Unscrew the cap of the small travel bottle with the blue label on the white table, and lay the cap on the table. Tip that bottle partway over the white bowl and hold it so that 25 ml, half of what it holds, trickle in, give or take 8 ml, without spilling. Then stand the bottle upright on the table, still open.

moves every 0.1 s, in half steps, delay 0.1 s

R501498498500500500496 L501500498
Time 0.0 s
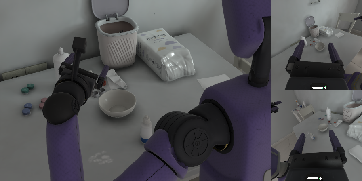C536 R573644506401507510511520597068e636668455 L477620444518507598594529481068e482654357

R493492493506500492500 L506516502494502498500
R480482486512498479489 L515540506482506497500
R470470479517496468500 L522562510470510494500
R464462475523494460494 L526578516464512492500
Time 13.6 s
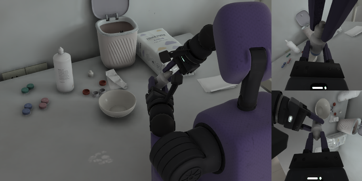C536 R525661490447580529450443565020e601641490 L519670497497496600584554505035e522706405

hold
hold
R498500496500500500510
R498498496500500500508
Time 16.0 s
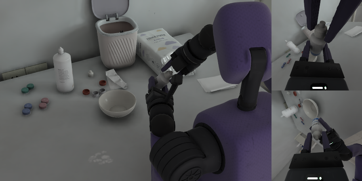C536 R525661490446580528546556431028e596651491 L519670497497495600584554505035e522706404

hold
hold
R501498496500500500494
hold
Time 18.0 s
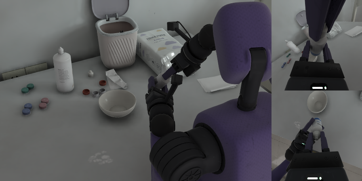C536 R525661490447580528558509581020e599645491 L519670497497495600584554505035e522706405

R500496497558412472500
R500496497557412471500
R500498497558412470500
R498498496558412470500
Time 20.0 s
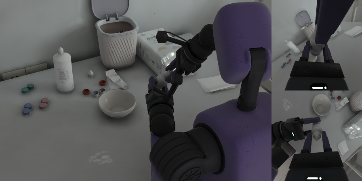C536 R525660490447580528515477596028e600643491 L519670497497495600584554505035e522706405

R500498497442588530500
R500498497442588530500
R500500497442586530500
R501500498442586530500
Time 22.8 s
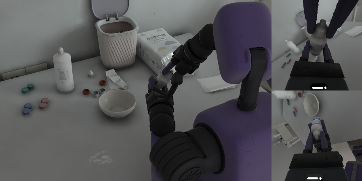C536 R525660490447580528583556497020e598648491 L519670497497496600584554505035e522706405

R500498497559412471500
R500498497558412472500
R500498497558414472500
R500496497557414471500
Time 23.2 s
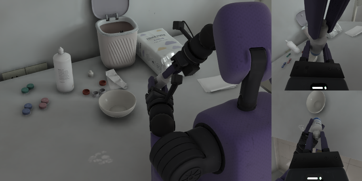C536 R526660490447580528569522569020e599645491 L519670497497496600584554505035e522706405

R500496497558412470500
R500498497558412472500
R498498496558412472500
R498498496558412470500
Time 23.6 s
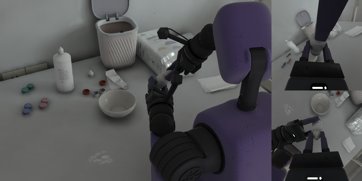C536 R526660490447580529511473596020e600643491 L519670497497495600584554505035e522706405

R498498496558412470500
R500498497553418473500e508488499
R501496496531450483500
R503494495512484494500
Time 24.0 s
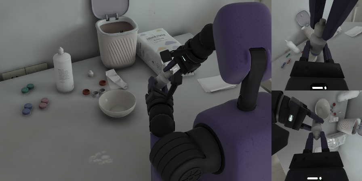C536 R526660490447580528448443563020e602640490 L519670497497495600584554505035e522706405

R502494494
R501496496500500500500
hold
hold
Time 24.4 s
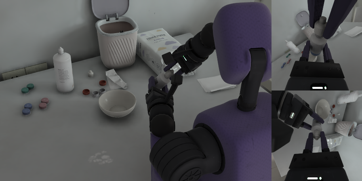C536 R526659490447580528447442562020e602639490 L519670497498495600584554505035e522706405

R514480490
R530468492498500496500
R540496516491500484500
R545532544485500472500
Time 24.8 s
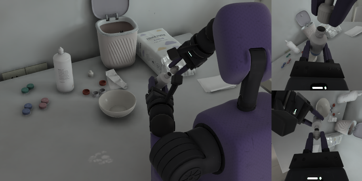C536 R532656491451583526444447563020e605638489 L519670496497495600584554505035e522706405

R547556562482500466500
R545568568482500463500 L494500501500498500500
R543578567484502464500 L473510508496492502500
R541584560485502465500 L447520517491486506500
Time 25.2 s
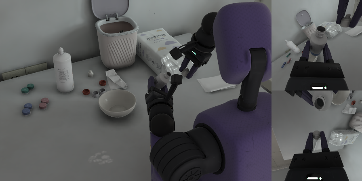C536 R540669504471595514434470569020e607641490 L518670497496496600584554506035e522706405

R534590548487500469500 L428528526487480508500
R525596537488500475500 L418534530486474510500
R518594523491500481500 L415534531486474510500e483486532
R512588511495500487500 L415534528484474509500e480484535
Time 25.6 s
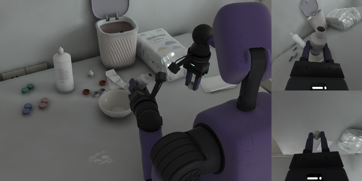C536 R547690514492600503430492571020e603648491 L502678504480505598579560513035e519705409

R507578505497500491500 L418532526484476509500e484484537
R503568502497500493500 L427528524487478508500e488484538
R504558501499500494500 L435524520488480506500e492482536
R504548498 L444522517489482505500e492482533
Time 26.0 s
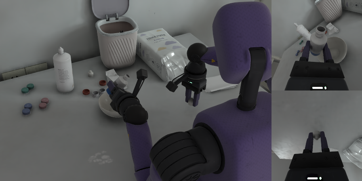C536 R548708516499600500429500571020e599656490 L483685512462514591571567519035e515701418

R502536497 L455518512492486504500
R500524497500500500512 L464514509492488504500
R500512497 L479506505
hold
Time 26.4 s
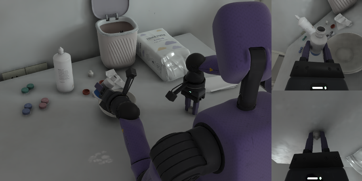C536 R549714516500600500429500571021e598659490 L475689514454518587568570521035e514699422

hold
hold
hold
R501472496502500501503 L498498496499498509500
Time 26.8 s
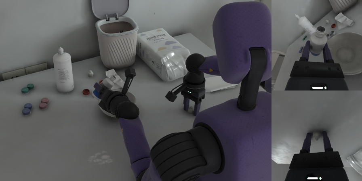C536 R549714516500600500429500571032e598659490 L475689514454518587568570521035e514699422

R502444497502500504504 L493500495495498518500
R512436496507500515500 L493502495491500523500
R519440497512500525500 L492502494492500526500
R525450496515500530500 L493500493491498528500
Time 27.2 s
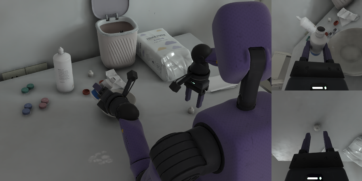C536 R550703516492600504430491571036e603655490 L473689514451515586557580518035e514699422

R525458496514500532500 L493502495491498528500
R522464496514500532500 L493502495491498528500
R519466497514500529500 L493502495491498528500
R518468495512500525500 L493504495491500528500
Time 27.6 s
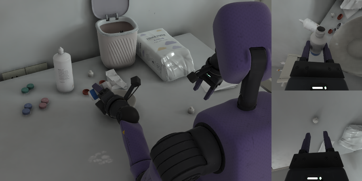C536 R556694516466593517436464568036e623653484 L472690514446510584535593512035e513699421

R518474495510500521500 L495504494491500528500e490500498
R513478495509500519500 L495502494492500526500
R509482497507500515500 L496500495493500524500
R505490496504500508500 L498496496493500520500
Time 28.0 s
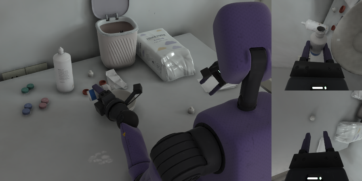C536 R559689515454586523441452565036e630652480 L471691513445505584518598506035e512699420

L500490497496500517500
R500498497 L498490496496500512500
L498492496498500510500
hold
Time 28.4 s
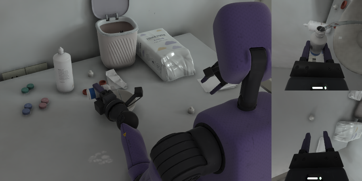C536 R559688515452585523442450564036e632652479 L471690513445501583505600502035e511699420

L500496497500500503500
L500496497499500502500
L500496497500500500505
L501498496500500500500
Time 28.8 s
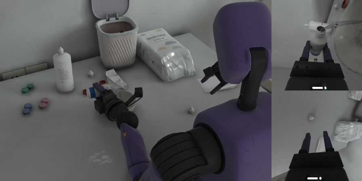C536 R559688515452585523442450564036e632652479 L471690513445501583504600502034e511699420

hold
hold
hold
hold
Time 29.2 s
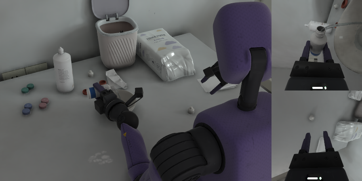C536 R559688515452585523442450564036e632652479 L471690513445501583504600502034e511700420

hold
hold
hold
hold
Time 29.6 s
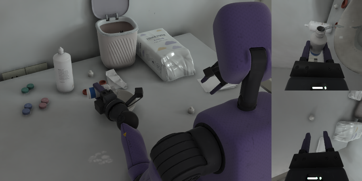C536 R559688515452585523442450564036e632652479 L471690513445501583504600502034e511700420

hold
hold
hold
hold
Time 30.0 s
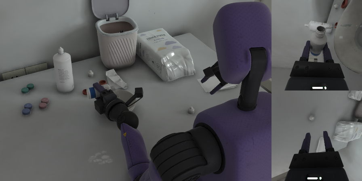C536 R559688515452585523442450564036e632652479 L471690513445501583504600502034e511700420

hold
hold
hold
hold
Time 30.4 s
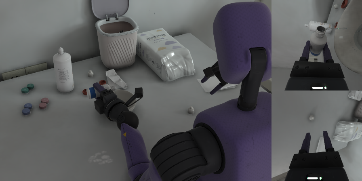C536 R559688515452585523442450564036e632652479 L471690513445501583504600502034e511700420

hold
hold
L500498497501500498500
L500504497505500486500
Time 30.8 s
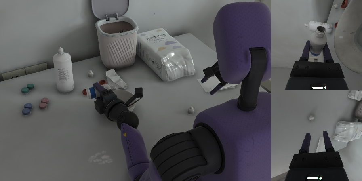C536 R559688515452585523442450564036e632652479 L471690513445501583504600502034e512699420

L500510497508500474500
L502506497511500471500
L504498498511500471500
L504492498511500471500
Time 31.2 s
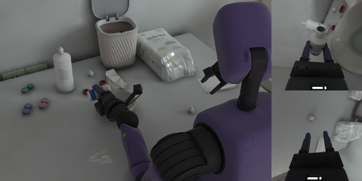C536 R559688515452585523442450564036e632652479 L471691513446506584525596509034e513700421

L504492498509500470500e493494507
L506492499509500470500
R500498497 L506492499509500472500
L503494500507500483500
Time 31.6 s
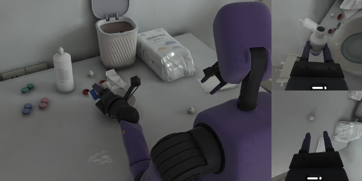C536 R559688515452585523442450564036e632652479 L472690514448512584544589514034e513699421

hold
hold
hold
hold
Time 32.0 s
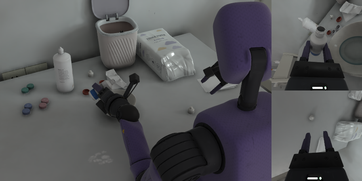C536 R559688515452585523442450564036e632652479 L472690514448513584548586516034e513699422

hold
L499498494
hold
hold
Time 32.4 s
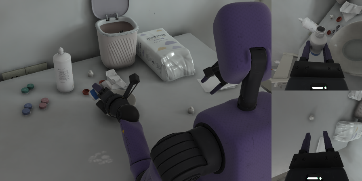C536 R559688515452585523442450564036e632652479 L472690514448513584548586516034e513699422

hold
L489496488505500486500
L480494479508500474500
L474494474511498466500
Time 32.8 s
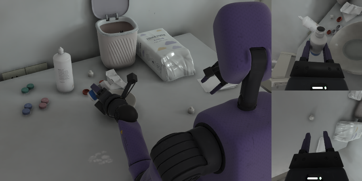C536 R559688515452585523442450564036e632652479 L471689512449515585554582518034e512699421

L469496471515498461500
L467496470516498460500
L467496470515498457500
L464500468515498457500
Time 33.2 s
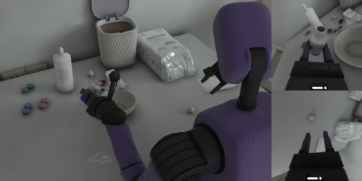C536 R559688515452585523442450564036e632652479 L463689506454521586578557527034e508700418

L464504465514498459500
L460510463514496459500
L457514460516496460500
L457518460515498461500
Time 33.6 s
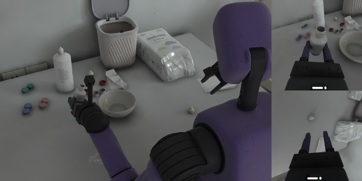C536 R559688515452585523442450564036e632652479 L456690499459525588590530533034e505700415

L460522463512498465500
L466532469511498471500
L476544476508498479500
L486546485504500488500
